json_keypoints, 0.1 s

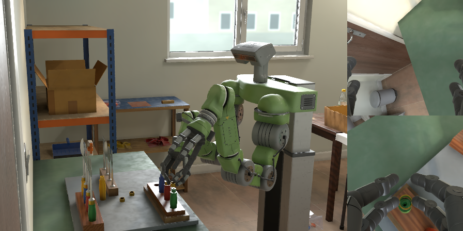R 495 239 168, 46 52 -72, 75 -66 0, 15, tips 18 -15 147, 18 15 146, -18 17 147, -18 -16 147. L 543 469 320, 66 33 -68, -29 -72 -63, 126, tips 18 74 147, 18 -74 147, -18 -74 147, -18 74 147. Base. Camera 922 1658 745, -28 -93 -22, -96 29 1
{"right": {"points": [440.3, 175.9, 253.9, 482.1, 250.1, 167.6, 508.2, 227.2, 167.6], "thumb": [18.4, -15.3, 146.9], "index": [18.4, 15.4, 146.3], "middle": [-18.4, 16.9, 147.0], "ring": [-18.4, -16.4, 146.6]}, "left": {"points": [464.3, 429.7, 402.0, 522.1, 416.0, 274.7, 564.2, 521.8, 366.2], "thumb": [18.4, 74.0, 146.6], "index": [18.4, -74.1, 146.5], "middle": [-18.4, -74.1, 146.5], "ring": [-18.4, 74.1, 146.5]}, "base": [0.0, 0.0, 0.000]}

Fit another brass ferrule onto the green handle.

{"right": {"points": [440.4, 176.2, 253.1, 482.1, 250.3, 166.7, 508.1, 227.5, 166.6], "thumb": [18.4, -15.5, 147.0], "index": [18.4, 15.2, 147.2], "middle": [-18.4, 11.5, 145.7], "ring": [-18.4, -10.4, 144.6]}, "left": {"points": [463.7, 429.5, 402.2, 521.6, 415.9, 274.9, 563.6, 521.6, 366.6]}, "base": [-0.1, 0.1, 0.000]}
